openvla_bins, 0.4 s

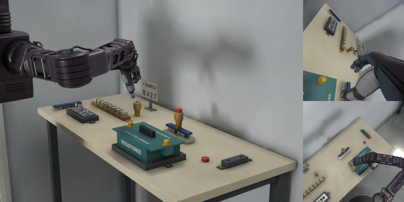R -68 -33 1546, 25 89 38, -11 -36 93, 50, tips 13 8 105, 20 71 105, 6 70 105, -8 34 56, -18 33 50. Base. Camera 585, -1 -96 -27

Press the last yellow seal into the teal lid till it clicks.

done
